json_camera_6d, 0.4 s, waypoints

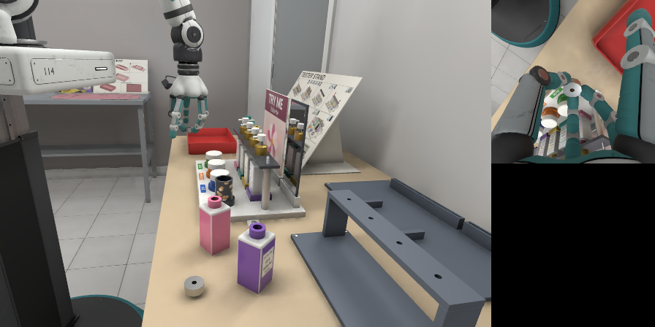R -164 -106 874, -3 94 33, 100 3 1, 20, tips 0 -19 146, 96 -31 142, 10 14 146, -11 15 146, -90 -29 145. Base. Camera 299, 3 -94 -33
{"arm": {"position": [-0.164, -0.106, 0.874], "rotation": [0.005, -0.326, 0.945, 0.999, 0.031, 0.005], "gripper": 0.020, "thumb": [0.000, -0.019, 0.146], "index": [0.096, -0.031, 0.142], "middle": [0.010, 0.014, 0.146], "ring": [-0.011, 0.015, 0.146], "little": [-0.090, -0.029, 0.145]}, "base": [0.000, 0.000, 0.000]}

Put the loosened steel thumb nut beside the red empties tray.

{"arm": {"position": [-0.191, -0.050, 0.903], "rotation": [0.020, -0.331, 0.944, 0.999, 0.041, -0.007], "gripper": 0.005, "thumb": [0.000, -0.007, 0.140], "index": [0.096, -0.031, 0.142], "middle": [0.003, 0.006, 0.140], "ring": [-0.004, 0.006, 0.141], "little": [-0.090, -0.029, 0.145]}, "base": [0.000, 0.000, 0.000]}
